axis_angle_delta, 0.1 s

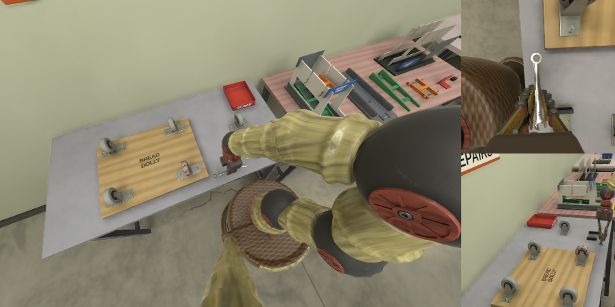R 273 101 80, 4 4 -100, 99 9 4, 13. Camera 30 174 802, 41 -13 -90, -29 -96 0

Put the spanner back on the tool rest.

position: 2.7 -5.4 -0.2; rotation: -0.94 -0.25 -0.22 1.8; gripper: 0.0
